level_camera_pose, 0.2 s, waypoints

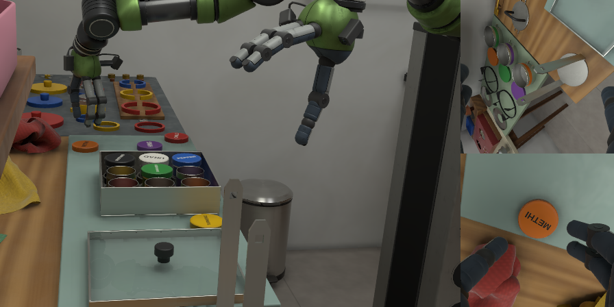R -295 368 1386, 0 100 -1, 62 -1 -79, 59, tips 0 -38 145, 12 37 146, -12 37 147. L 70 170 783, -54 72 -43, 57 69 44, 126, tips 0 75 145, 12 -74 147, -12 -74 147. Base. Camera 457, 2 30 95, 100 -7 0
R426592597500600499562499421059t500500500i500500500m500500500 L517543446446572457557569544126t500500500i500500500m500500500 B500500500

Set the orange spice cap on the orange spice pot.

R426599596500600499562499421063t500498500i500502500m500502500
